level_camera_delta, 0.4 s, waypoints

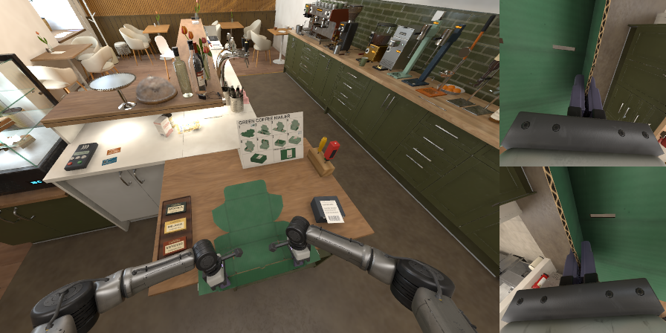R 198 775 160, 10 90 -43, -21 44 87, 2. L -96 774 89, 34 87 -36, 21 -44 -87, 2. Base. Head -4 49. Camera 1715, 0 75 66, 100 0 0

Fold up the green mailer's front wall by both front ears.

R499504507478500495498 L498504506478500495498 B500500500
